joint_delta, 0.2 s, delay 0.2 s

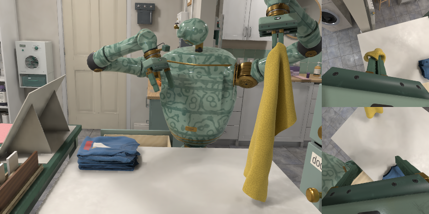R joints 107 41 -66 121 136 -100 40, 411 -70 1127, 14 45 -88, 97 -25 2, 110. L joints 146 50 -95 88 140 -125 72, 531 328 1293, 50 9 -86, -9 -98 -15, 3. Torso joints 276. Base. Camera 1472 258 1346, -92 -29 -26, -31 95 3

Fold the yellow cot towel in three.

L500500500500500500501502 B500500500
